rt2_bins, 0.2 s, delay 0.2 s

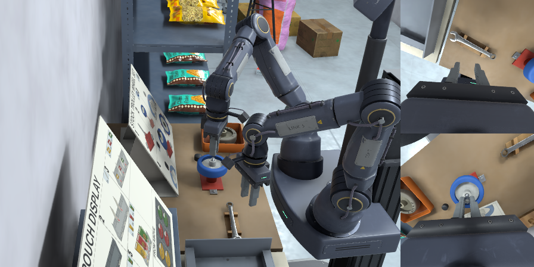R 393 -80 124, 0 0 -100, 49 87 0, 12. L 342 154 116, 0 1 -100, 26 -96 -1, 35. Camera 742 1247 1025, -19 -83 -52, -98 19 6

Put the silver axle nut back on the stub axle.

0 129 128 128 128 128 200 255 128 128 128 128 128 128 175
